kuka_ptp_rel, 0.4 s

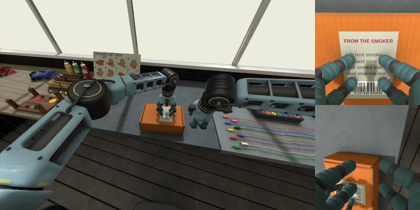R joints 120 45 -110 123 -92 75 78, 453 -131 171, 36 0 -93, -93 1 -36, 29, tips 18 -23 131, 19 23 131, -19 23 131, -19 -23 131. L joints 97 2 -104 55 -77 82 -39, 558 0 91, 1 0 -100, -1 -100 0, 31, tips 19 23 131, 19 -25 131, -19 -23 131, -19 23 131. Torso joints 682. Base. Head 6 43. Camera 134 7 538, 73 7 -68, 10 -99 0

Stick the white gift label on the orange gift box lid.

R: PTP_REL {A1 0.27, A2 3.52, A3 0.61, A4 -0.60, A5 3.27, A6 2.19, A7 -4.46}
L: PTP_REL {A1 2.58, A2 3.94, A3 0.54, A4 9.22, A5 0.20, A6 0.14, A7 5.02}
L: GRIP(29.1)
L: SET_index({index_x 0.0, index_y 1.2, index_z 0.0})
